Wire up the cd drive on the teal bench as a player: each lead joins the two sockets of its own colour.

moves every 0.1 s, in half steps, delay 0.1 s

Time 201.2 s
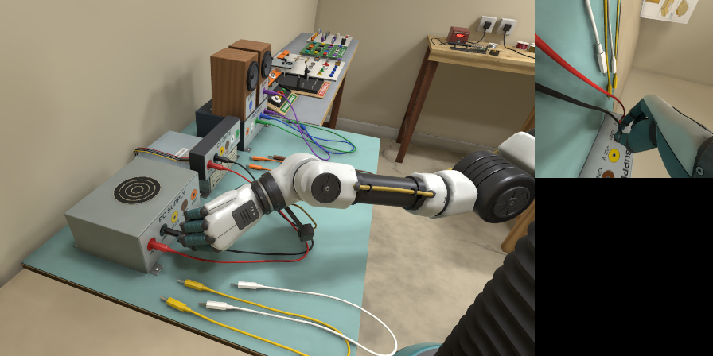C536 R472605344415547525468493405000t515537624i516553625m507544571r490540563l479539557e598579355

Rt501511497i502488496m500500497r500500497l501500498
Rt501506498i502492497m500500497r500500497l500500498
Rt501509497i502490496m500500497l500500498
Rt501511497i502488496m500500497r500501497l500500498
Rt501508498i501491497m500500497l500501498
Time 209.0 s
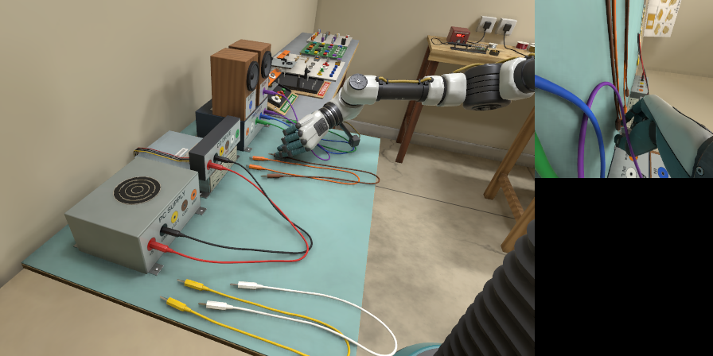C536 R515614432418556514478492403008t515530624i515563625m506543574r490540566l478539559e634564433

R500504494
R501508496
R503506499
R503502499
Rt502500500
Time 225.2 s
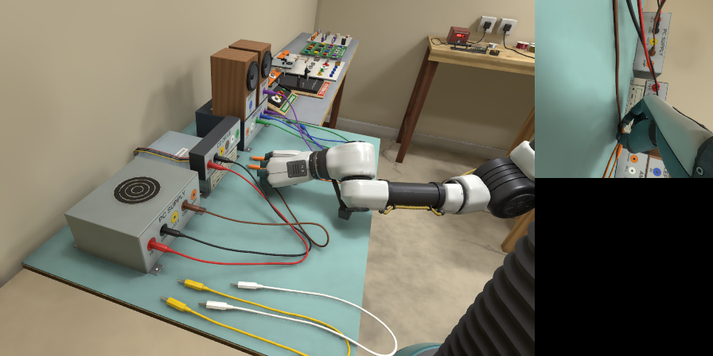C536 R507616405462556574409493459000t513537624i516557626m506543571r490540563l479539557e625595376

Rt503515495m500500497r500500497
Rm500500497r500500497l500500498
R503500499m500500497r500501497l500500498
R503498499
R504486499m500500497l500501498
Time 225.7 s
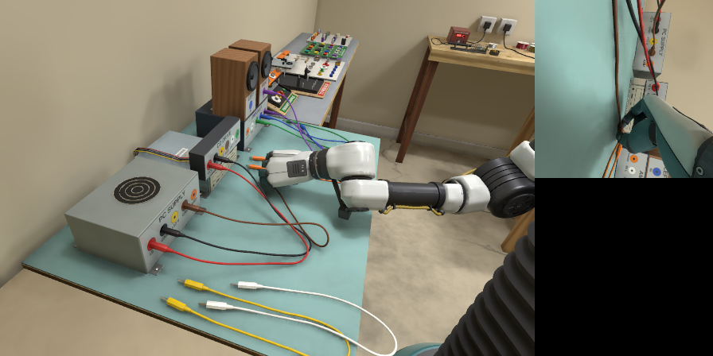C536 R507615405462556574409492459000t514537624i516557626m507544566r491541558l479540553e625595376

R504472499501496498500r499501499
R502464501502486501500t503513496i502486495m500501498r499501499l500501499
R501466503500478500500t502508498i501491497m500501498l500501499
R501470503500472500500t502507498i500492497m500501499r500502499
R497472501500470500500r500501500l500501500
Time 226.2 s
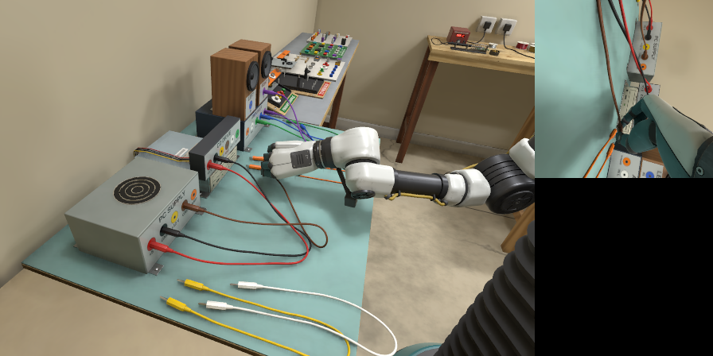C536 R507610405455556569414493449000t514536624i517557626m507545563r490542557l478541551e626595379

R496478501500470500500m500500501l500500501
R493480502500470500500i501492498
R492480504500468500500
R491480503500466500500
R489482503500464500500t501508498
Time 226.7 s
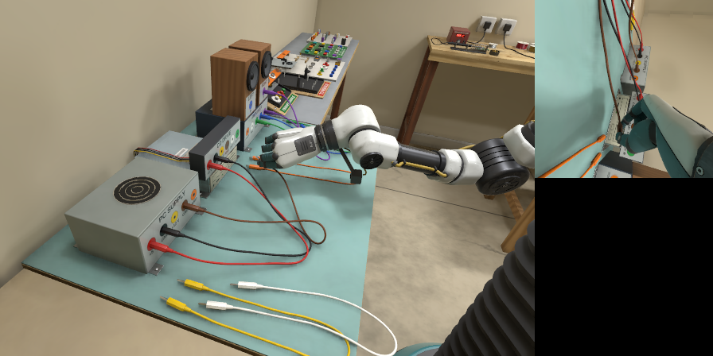C536 R505605405437556554432494427000t514536624i516557626m507545564r490543557l478541552e628592391

R486482504498464499500i502491497
R484480503498462499500t501510497i502489496
R482480504498464499500t501512496i502488495l501500499
R477478505500468500500t502514496i502487495m500500499
R472474503500472500500t502515495i502486495r500501499
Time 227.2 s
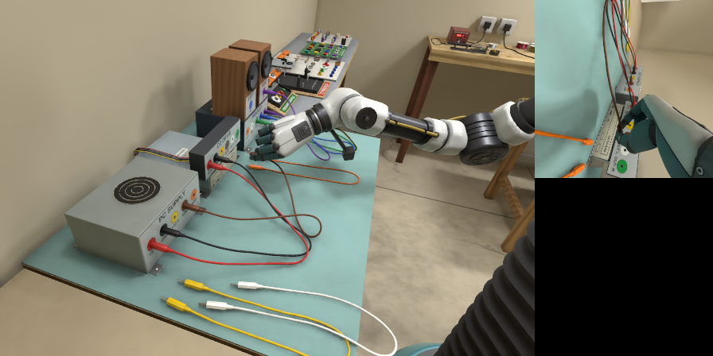C536 R499601406423556531458494409000t513536624i516557625m507545564r490543557l478541551e624584407

R470478503t502513496i502487496
R470482503498494499500t502508498i501492497
R481490500t502507498
R494492500m500500501
Rr500499501l500500501
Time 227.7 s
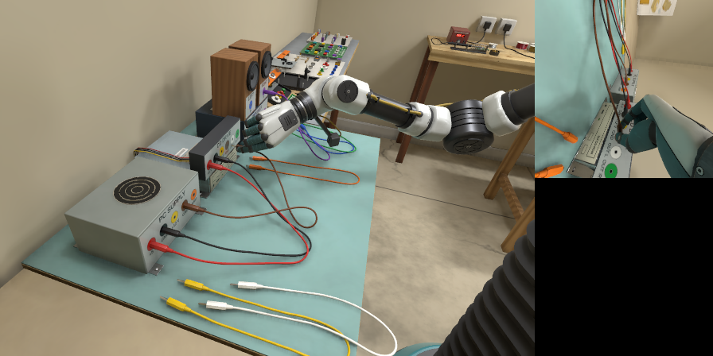C536 R492597407421556523467493406000t514535624i516557625m507545563r490543556l479541551e615579409

Ri501493498
hold
hold
R498496499499498497500
R494496500498498493500
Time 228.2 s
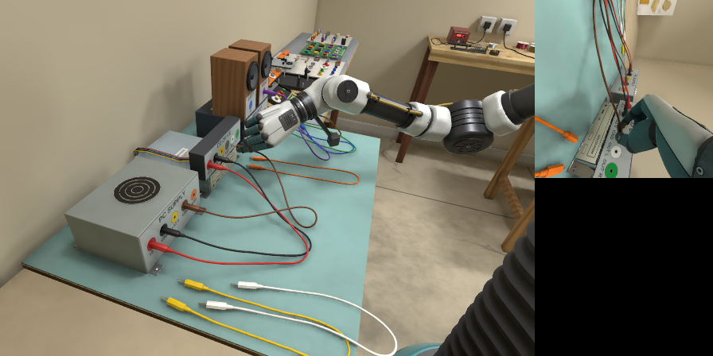C536 R492597407421557523467493406000t514536624i516557626m507545564r490542557l478541552e615579409

R491496501498498493500
R494498500
R496496501
R496496501
hold
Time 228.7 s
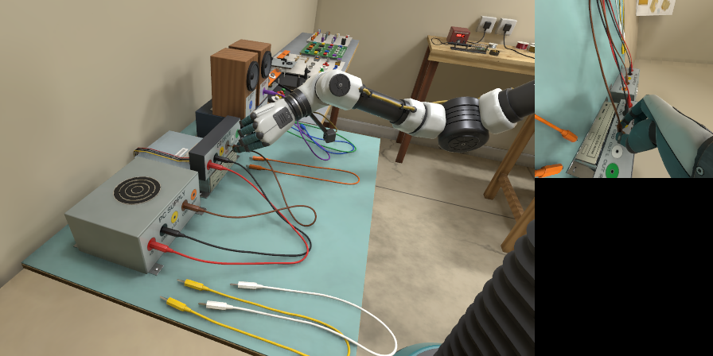C536 R490598408423560522468493405000t514536624i516557626m507545564r490542557l478541552e612577408

hold
hold
R501494498t501509498i502490497
R498494499r500501499
R497494501t500510497m500500499l500500499
R497496501
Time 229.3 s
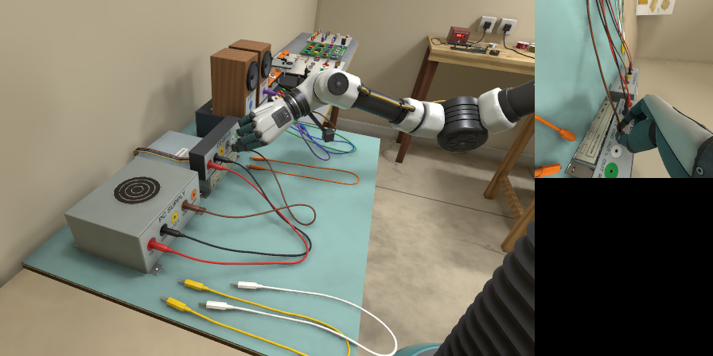C536 R489597408423560522468493405000t514536625i516557626m507545564r490543557l478541552e611577408

Rt501512496i502488496
Rt502513496i502486495
Rt502515495i502484494
Rt502517494i502482493
Rt502520492i502480491
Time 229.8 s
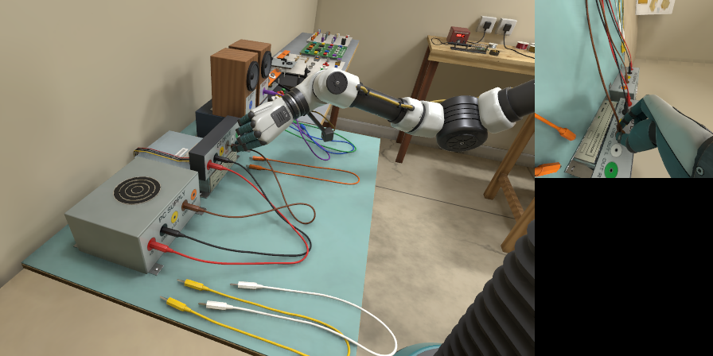C536 R489597408423560522468493405000t513536624i517557626m507545563r490543556l478541551e610576408

R498496499
Rt503516494i498483492
R497498497t507515495i492484492
R495498496t510515495i494483491
R489494501t513517494i501481491
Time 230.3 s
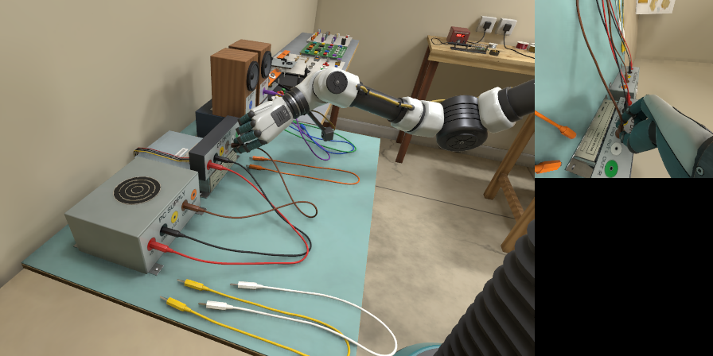C536 R489597408423560522468493406000t507539623i519555625m507545563r490543556l478541551e610576408

R486496504t512520493i503483493
R486498504
R491498503
R495498503t502521492
R495500503
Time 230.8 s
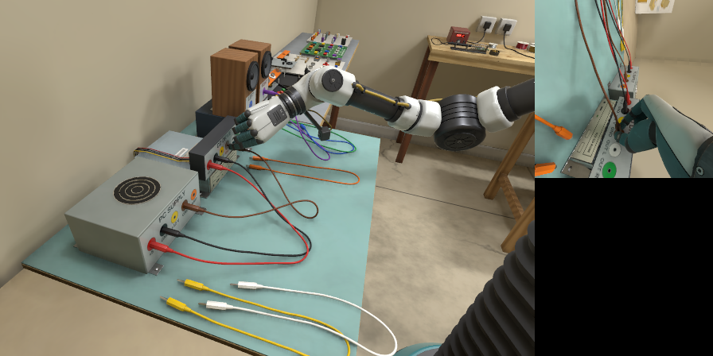C536 R487597408423560521468493405000t517536624i516555625m507545563r490543556l478541551e608575407

hold
hold
R492500504t502526489i505477489
R488500504t502528488i505475488
R487500506
R485500506i505475487
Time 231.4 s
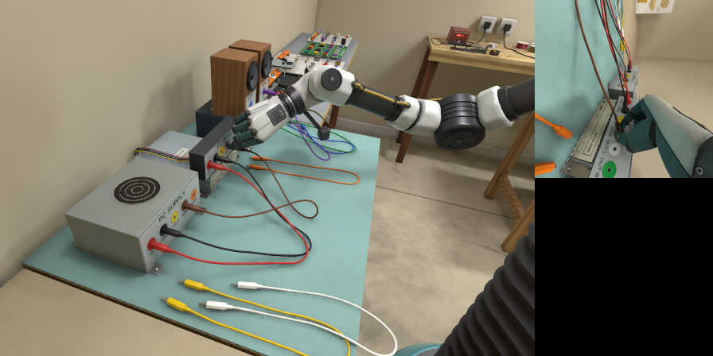C536 R487597408423560521469493405000t517537624i516555625m507545563r490543556l478541551e607575407

R486500504
R487500502t500527487
R494508500t502520491i504481491
R495506503t502515494i503485494m500500501
R494508504t499500502i499506502m499499512r500497510l501498509
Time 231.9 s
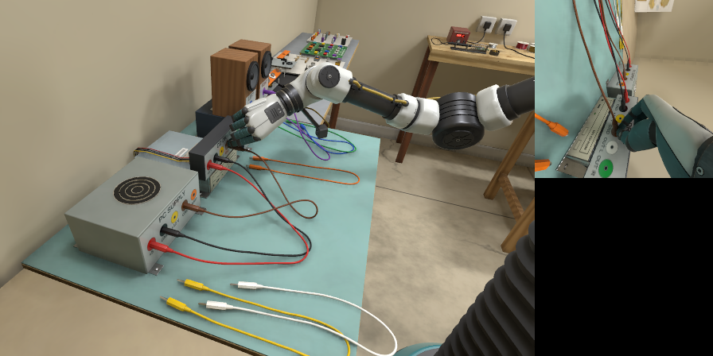C536 R485596409422559521468493405000t516542623i517551624m507545563r490543556l478541551e606574406

R494510506
R494512504t499501501
R492512499t500502499i501493498m500500501r500500501l500500501
R490510499m500500498r500500498l500500498
R490508499i501492498m500500497
